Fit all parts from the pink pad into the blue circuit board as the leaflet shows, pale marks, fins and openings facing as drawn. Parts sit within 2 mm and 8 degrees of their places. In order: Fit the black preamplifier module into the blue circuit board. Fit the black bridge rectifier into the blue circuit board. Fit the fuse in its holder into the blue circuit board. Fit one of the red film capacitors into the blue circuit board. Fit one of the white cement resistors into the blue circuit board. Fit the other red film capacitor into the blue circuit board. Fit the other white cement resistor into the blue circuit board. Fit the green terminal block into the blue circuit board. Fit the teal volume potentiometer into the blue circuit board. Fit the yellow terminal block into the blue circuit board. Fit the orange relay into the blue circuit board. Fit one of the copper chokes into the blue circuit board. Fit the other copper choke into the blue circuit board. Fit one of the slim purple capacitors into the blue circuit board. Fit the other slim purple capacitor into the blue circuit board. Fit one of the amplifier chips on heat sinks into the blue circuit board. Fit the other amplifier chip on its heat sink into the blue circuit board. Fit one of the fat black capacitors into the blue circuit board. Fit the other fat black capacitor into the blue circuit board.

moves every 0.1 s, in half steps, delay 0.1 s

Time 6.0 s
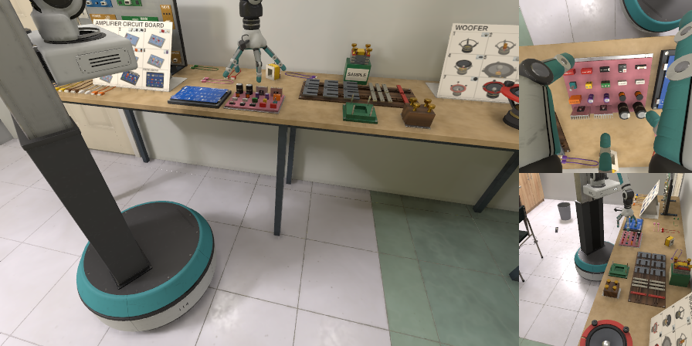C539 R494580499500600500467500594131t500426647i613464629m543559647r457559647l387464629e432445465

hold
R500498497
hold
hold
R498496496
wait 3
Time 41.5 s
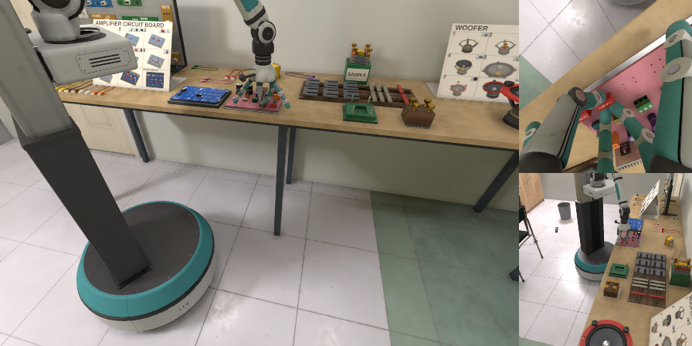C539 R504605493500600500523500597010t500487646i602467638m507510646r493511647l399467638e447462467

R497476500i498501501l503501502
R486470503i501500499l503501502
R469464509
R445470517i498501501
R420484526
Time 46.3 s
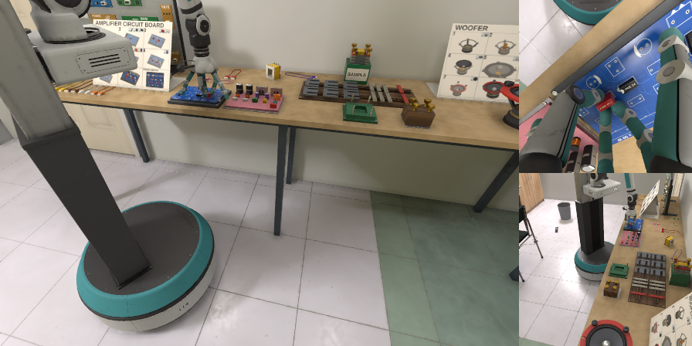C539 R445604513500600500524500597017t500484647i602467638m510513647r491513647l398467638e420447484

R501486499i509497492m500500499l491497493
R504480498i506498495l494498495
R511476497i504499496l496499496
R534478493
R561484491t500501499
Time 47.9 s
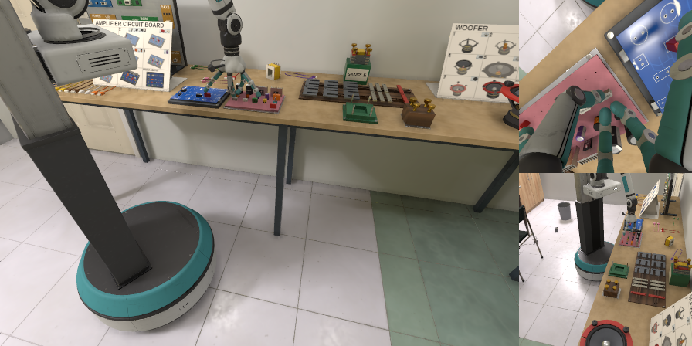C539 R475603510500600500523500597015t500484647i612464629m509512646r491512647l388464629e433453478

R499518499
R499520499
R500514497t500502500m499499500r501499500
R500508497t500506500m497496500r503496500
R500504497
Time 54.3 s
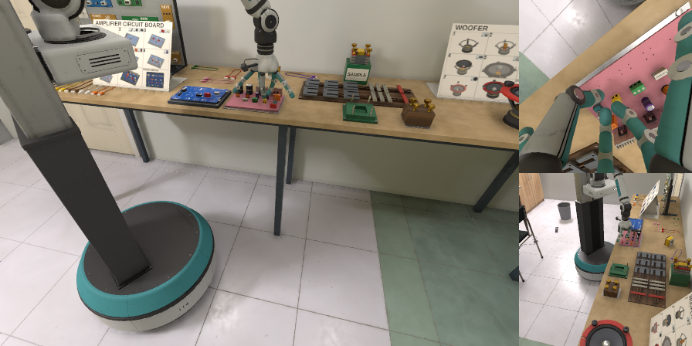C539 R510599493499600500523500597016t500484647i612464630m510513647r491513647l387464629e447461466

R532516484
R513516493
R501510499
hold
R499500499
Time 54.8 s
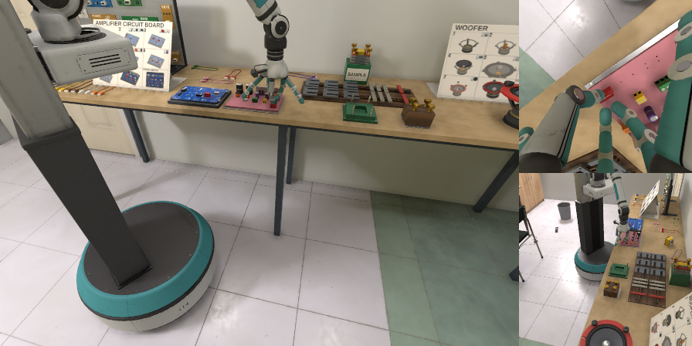C539 R515602491500600500523500597016t500484647i612464630m510513647r491513647l387464629e450465465

R499500499500502500500
hold
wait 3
R497496500
hold
hold
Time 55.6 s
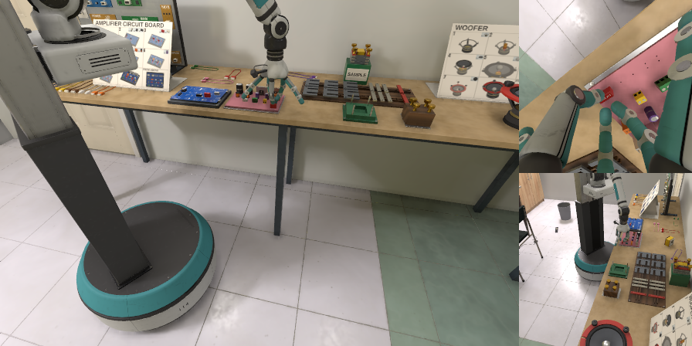C539 R515602491500600500523500597016t500484647i612464630m510513647r491513647l387464629e450465465

hold
R499508499
R499518499
R499520499
R499514499t500503500m499499500r501498500
R499508499t500506500m497496500r503496500
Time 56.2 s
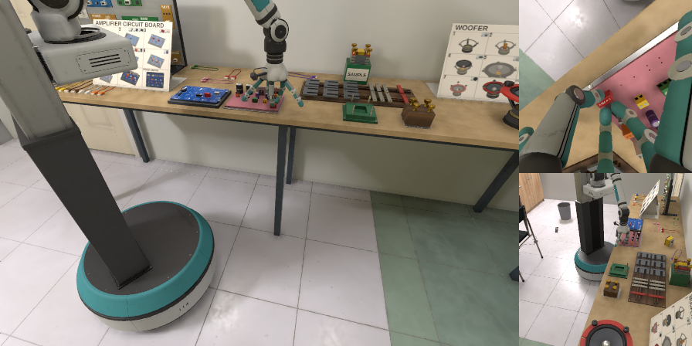C539 R515606491500600500523500597016t500484647i612464630m510513647r491513647l387464629e451467466

R499504499r503496500
Rt500503500m497496500r503495500
Rt500504497m499498498r501497498l501500501
Rt500506496i496501504m498496497r502496497l503501503
Ri494502505l505501504
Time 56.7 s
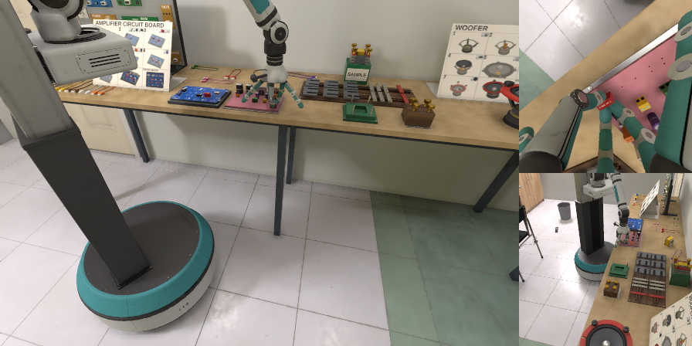C539 R515607491500600500523500597010t500487647i612464630m508511647r493511647l388464630e452468466

Rm498497498l506502505
Ri494502505l506502505
R499496499i494502505l505502504
R499488499i494502504l505502504
R499480499l506502504
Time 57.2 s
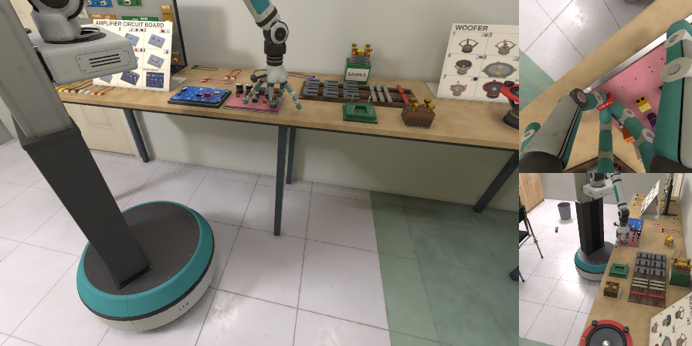C539 R515606491500600500523500597010t500488647i603467638m508511647r493511647l396466636e451467465

R499474499
R494462500i497501502l505501503
R489446503
R471444508
R444460516
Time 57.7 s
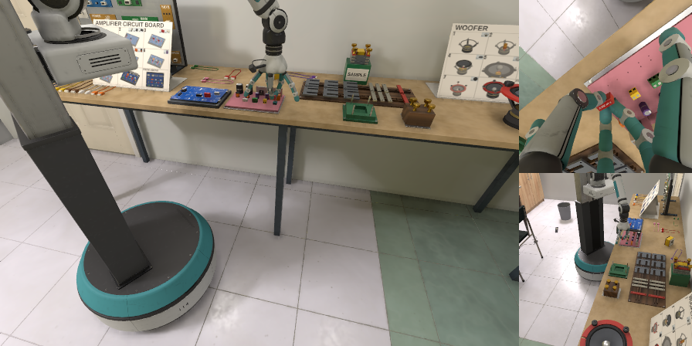C539 R512595492500600500524500597010t500488647i598468641m508511647r493511647l402468640e446459464

R413478525
R389490533
R374496538
R371500538
R371500538
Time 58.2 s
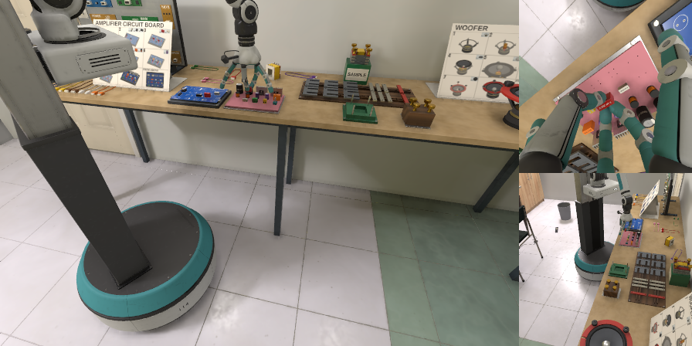C539 R483592501501600500524500597010t500488647i597469641m508511647r493511647l402468640e432447469

R371498538
R369498536
R369498536501498501500m499496498r502495497
R372498536
R374498538
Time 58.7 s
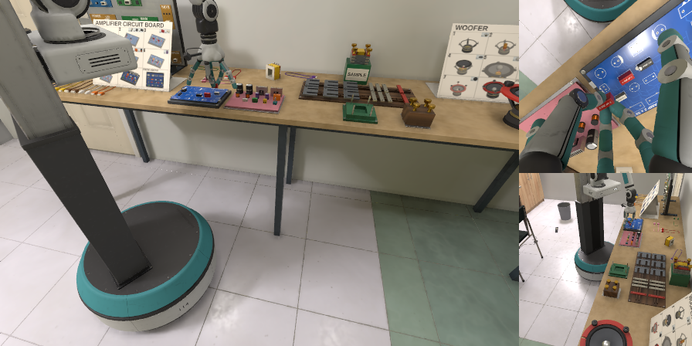C539 R448592511501600500523500597010t500488647i597469641m508511647r493510647l402468640e415439476

R382502534
R399506528
R427520519
R458536513
R482542505
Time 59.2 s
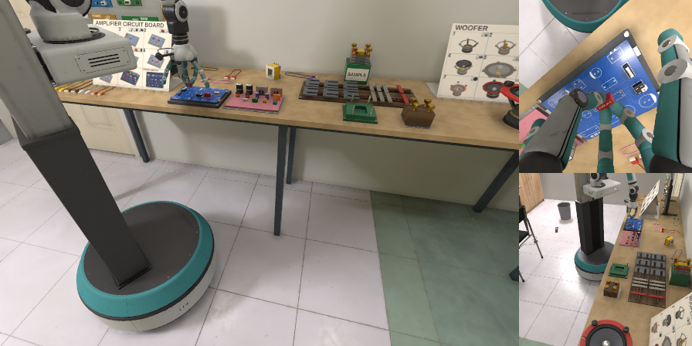C539 R424597518501600500523500597010t500488647i597469641m508511647r493510647l402468640e406440484

R494532500
R499518499
hold
R500500497
R500500497
hold
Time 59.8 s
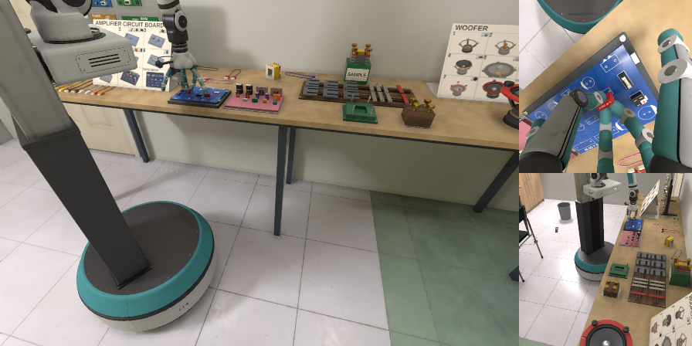C539 R424602518500600500523500597010t500488647i597469641m508511647r493510647l402468640e407443488

hold
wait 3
R503498497
hold
hold
hold
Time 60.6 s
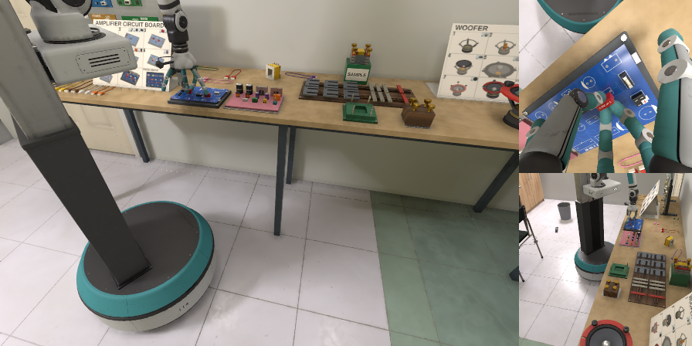C539 R424602518500600500523500597010t500488647i597469641m508511647r493510647l402468640e408444488

R498500496
R500502494500498500500
R500504494
R500504497
R500504500m499496498r501495498
R500502500
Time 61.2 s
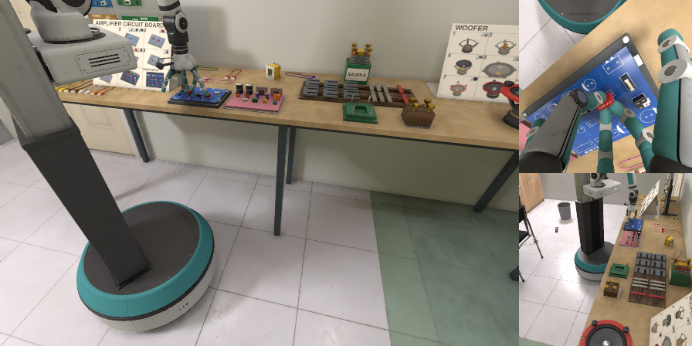C539 R424603518500600500522500598010t500488647i597469641m508511647r493510647l402468640e408444489

R500500497
hold
hold
hold
R500502497t500503499m500498499r501498499
Rt500501500m500499500r500499500
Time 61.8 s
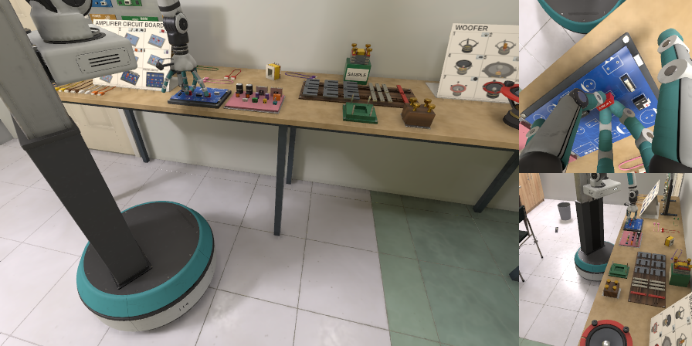C539 R424604518500600500522500598010t500488647i597469641m508511647r492510647l402468640e408445489

R501502499t500499500m500501500r500501500
Rm501501500r499501500
R500500497t500499500
Rt500499500m501501500r498501500
Rt500497500m502502500r498502500
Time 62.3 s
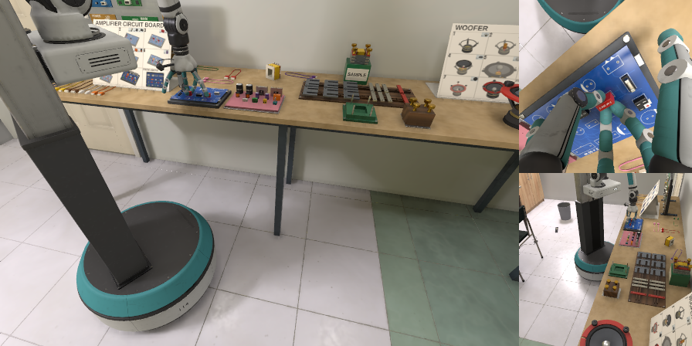C539 R424604518500600500522500598013t500486648i597469641m509512647r492512647l402468640e408445489

hold
Rt500498499i504499497m501501500r499501500l496499497
Rt500500499i510497493l491497494
R500492497i511496492m499499500l491497494
R500486497i509497493l492498494
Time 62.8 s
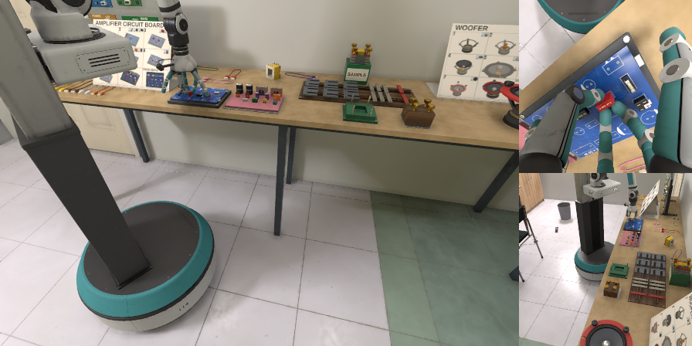C539 R424604518500600500522500598018t500483647i603467637m510514647r490513647l397466637e408445489

R500478497i507497494l493498494
R503472497
R520468494
R542470490i502500498r501499500l498499498
R573480487t500501500i501500499
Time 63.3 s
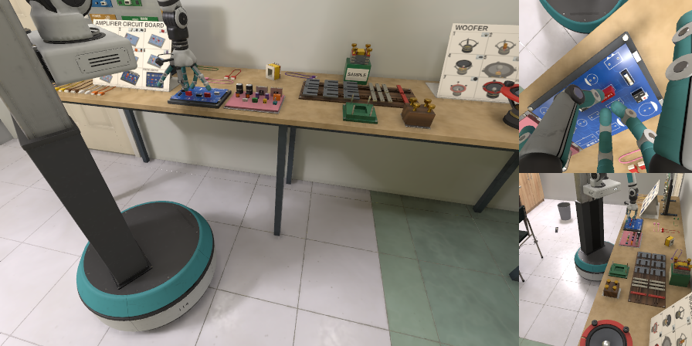C539 R428597517500600500522500598017t500484647i612463630m509513647r490513647l388464630e408440483

R600492482
R620500475
R629500477
R632498476499502499500
R631498475
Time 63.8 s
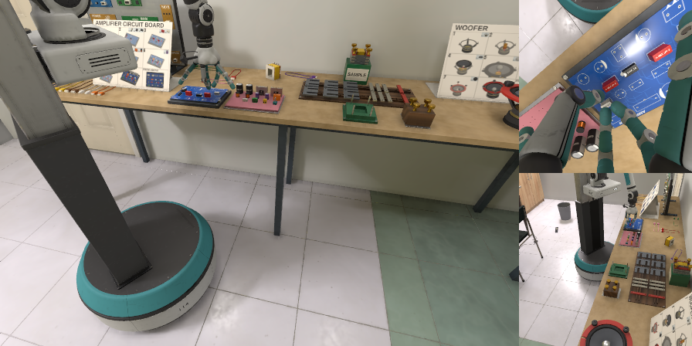C539 R460596512499600500522500597015t500485647i613464629m509513647r491512647l388463629e423445478

R622498475
R607502477
R577516485
R548528490
R521530495
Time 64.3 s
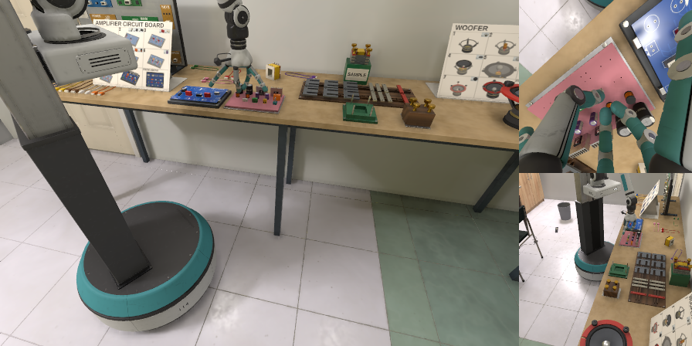C539 R485600508499600500523501597015t500485647i613464629m509513647r491512647l388463629e436454475

R506522497
R500512500
R499504499
hold
hold
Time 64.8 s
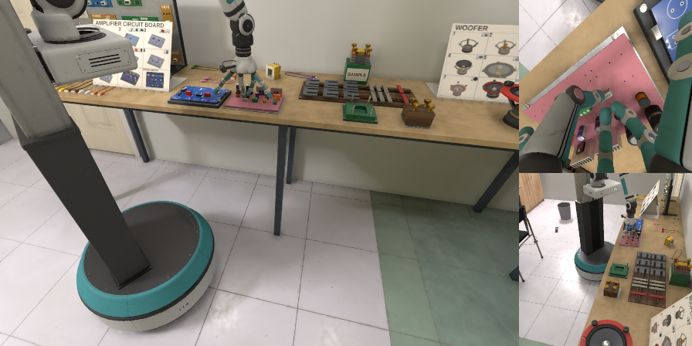C539 R486603507500600500523500597015t500485647i613464629m509513647r491512647l388463629e438456476

R499508499
R499518499
R499520499
R499514499t500502500m499499500r501498500
R500508497t500505500m497496500r503495500
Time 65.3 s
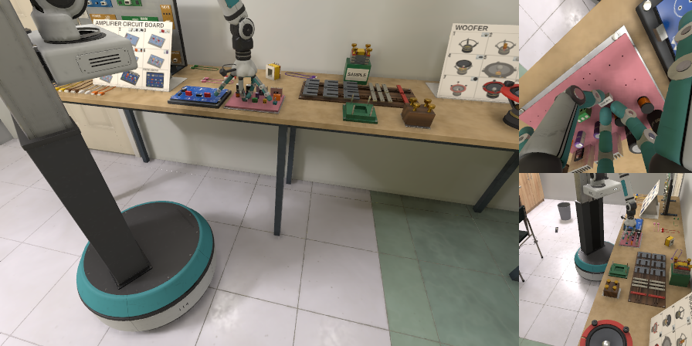C539 R485607507500600499523501597014t500485647i613464629m509512647r492512647l388463629e439459477

R500504497
Rt500505500m497496500r504495499
Rt500502499m499498499r502497498
Rt500505497i496501504m498496497r503495496l502501502
R499500499t500505496i494502505l504501503
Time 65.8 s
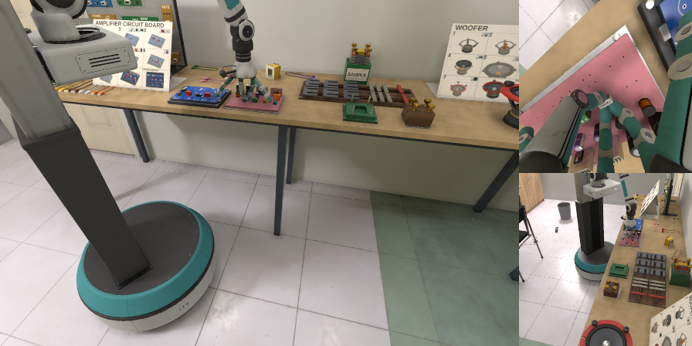C539 R486608507500600500523500597009t500488647i612464630m508510647r493510647l388464630e440459477

R499498499i494502505l505502504
R499492499i494502505m498497498l505502504
R500484497i494502505r502496498
R500478497i494502505l503501503
R499474499
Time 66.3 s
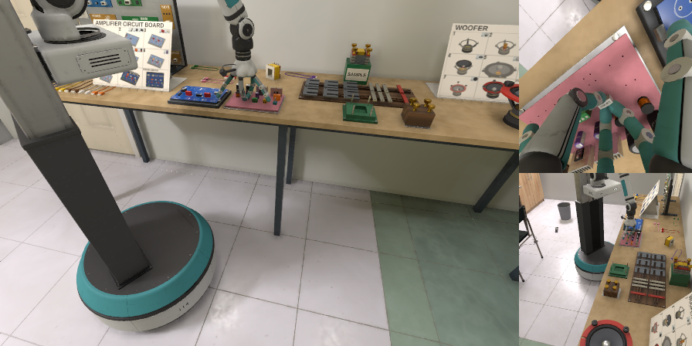C539 R486605507500600500523500597009t500488646i603467638m508510647r493510647l394466634e439457476

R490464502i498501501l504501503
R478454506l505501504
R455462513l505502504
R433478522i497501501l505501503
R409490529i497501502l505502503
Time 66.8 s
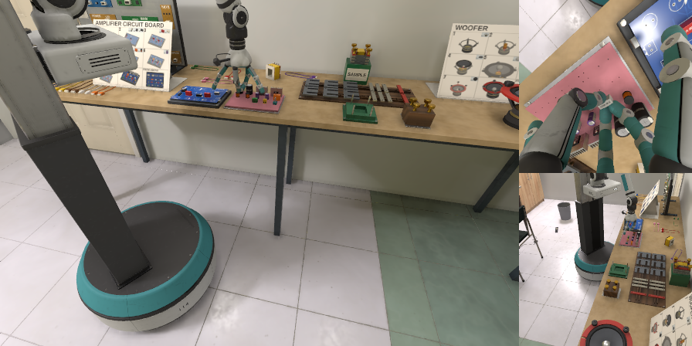C539 R474596511500600500523500597009t500488646i599468640m507510647r493510647l400468639e431450476

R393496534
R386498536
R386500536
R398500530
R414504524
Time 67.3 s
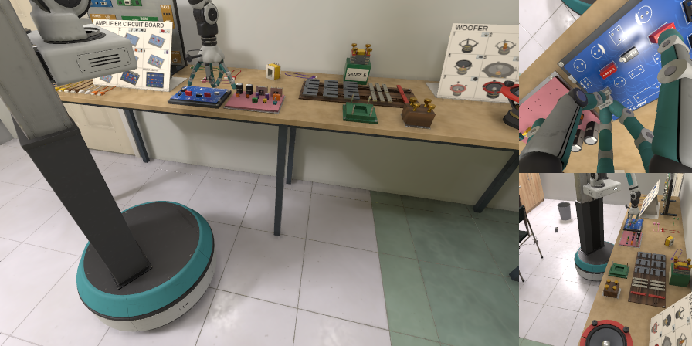C539 R445597521501600499523501597009t500488646i598469641m507510647r493510647l403469641e417444483

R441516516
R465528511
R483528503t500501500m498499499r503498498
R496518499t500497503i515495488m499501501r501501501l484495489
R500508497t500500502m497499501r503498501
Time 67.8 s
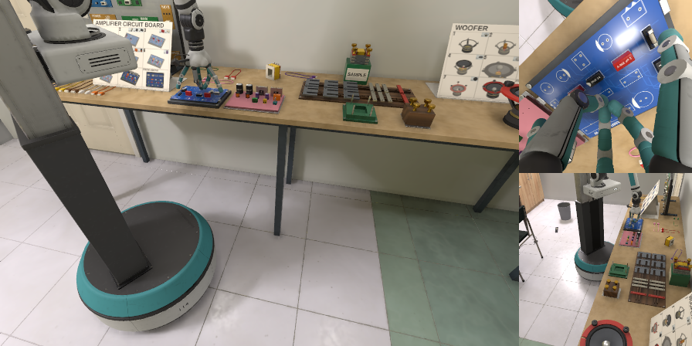C539 R438602523500600499523501597003t500492645i600468639m507508646r494507646l400468639e414447488

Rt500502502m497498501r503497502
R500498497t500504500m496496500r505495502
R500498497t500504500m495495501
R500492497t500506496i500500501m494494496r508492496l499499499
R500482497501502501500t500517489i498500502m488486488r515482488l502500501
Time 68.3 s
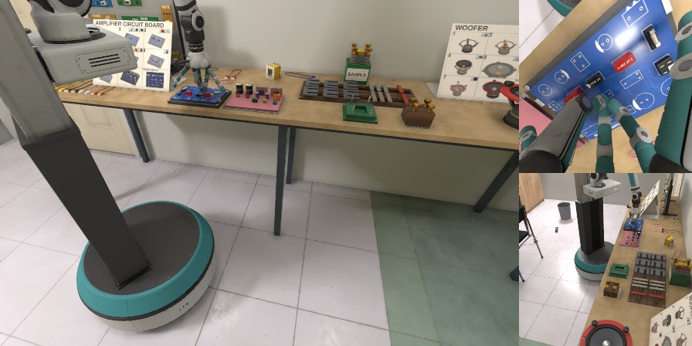C539 R438602523500600499523500597000t500494647i613464629m506506649r494505651l389464631e414447488

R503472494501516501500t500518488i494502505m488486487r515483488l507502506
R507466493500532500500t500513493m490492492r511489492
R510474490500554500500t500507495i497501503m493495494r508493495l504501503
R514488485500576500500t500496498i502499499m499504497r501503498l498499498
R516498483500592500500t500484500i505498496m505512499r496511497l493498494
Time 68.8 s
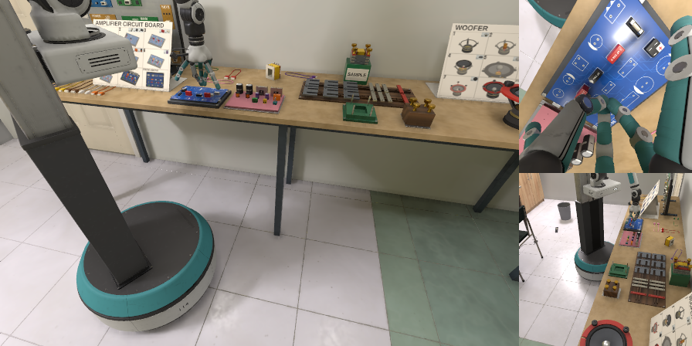C539 R441596521500600500565500576000t500492645i609464633m507506646r495504650l394465635e413443483

R519498482500600500500t500484500m506513500r492516497
R519498480500604500500t500487501i503499497r491516500l495499496
R519498480500606500500t500495501r494509500
R518498481500602500500
R516498483500598500500
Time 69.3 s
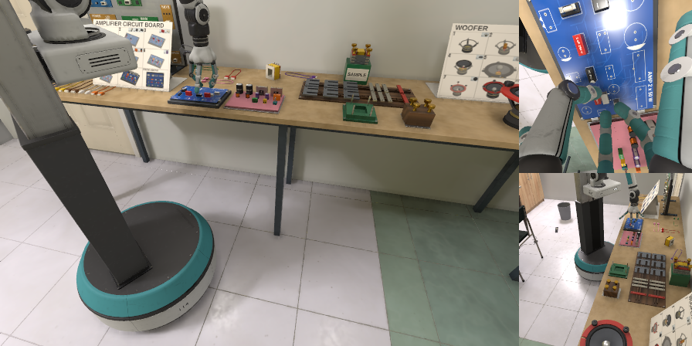C539 R446596517500600500600500499028t500477647i611464631m513517647r487518647l388464630e416443481

R515504484500582500500t500501500
R511510488500562500500
R505514491500538500500r500499500
R503516494499516499500t500501500
R501512496
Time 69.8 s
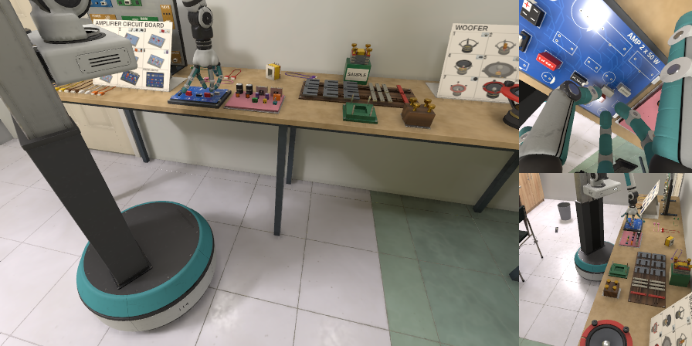C539 R448600514500600500588500452028t500478647i611464631m513518647r487518647l388464630e419445481

R501506499501500499500
hold
hold
R497510497500502500500
R496520499
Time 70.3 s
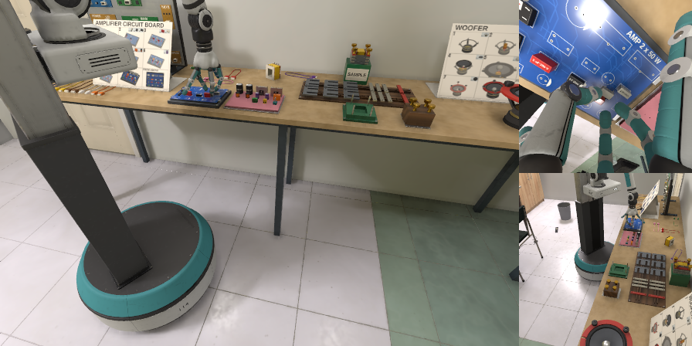C539 R448601514500600500587500451027t500479647i611464631m513518647r487517647l388464630e420446482

R499522499500502500500
R500518497500502500500t500502500m499498500r502498500
R498512496t500505500m497496500r503495500
R500504497501502501500t500505500m497496500
Rt500501499m499499499r501499499
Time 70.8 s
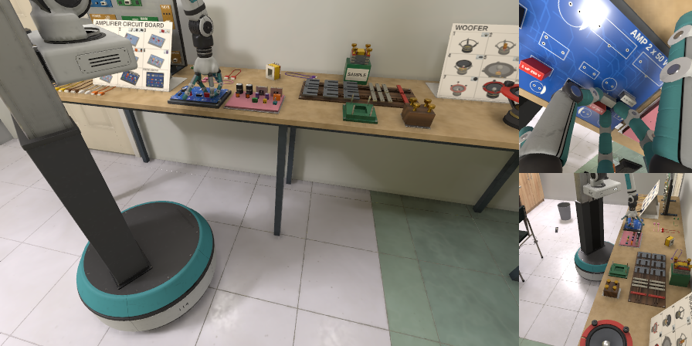C539 R448605514500600500586500449020t500482647i611464631m511515647r489514647l388464630e422449485

R500502497500500500500t500504498i500500499m498497498r502498498l501500501
Rt500504497i497501502l504501503
Ri496501503r502497499l506502505
Ri497501502m498496498
Ri499500500l506502505
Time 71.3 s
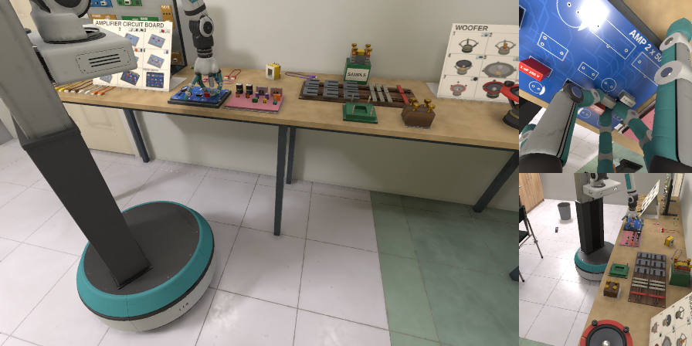C539 R448606514500600500586500450018t500483646i603466637m511516646r491512646l393465634e422449485

Ri501500499r501499499l506502505
R500498497
R503496497
R503490497
R501482499
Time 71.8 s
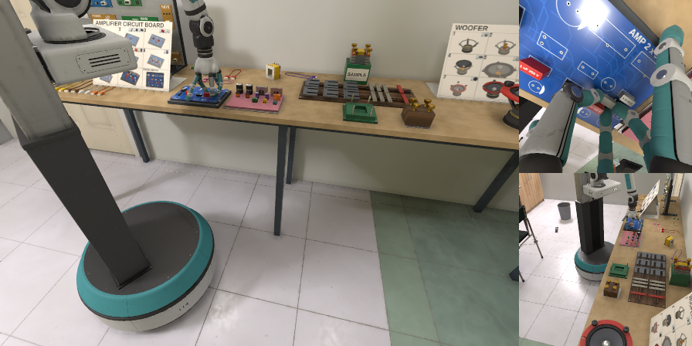C539 R448605514500600500586500450018t500483646i600467640m511516646r492512645l398467639e422449484

R503466497
R508454494500498500500
R527462487500492500500
R549478477500484500500
R578492467500474500500
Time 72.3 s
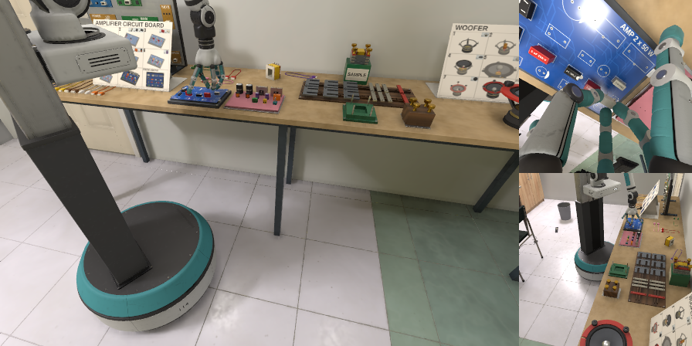C539 R456597511500600500590500457018t500483646i600467640m511516646r492512645l399467639e421444478

R596498456500468500500
R610498450500464500500
R615498449500462500500
R616500447500462500500
R615500449500462497500
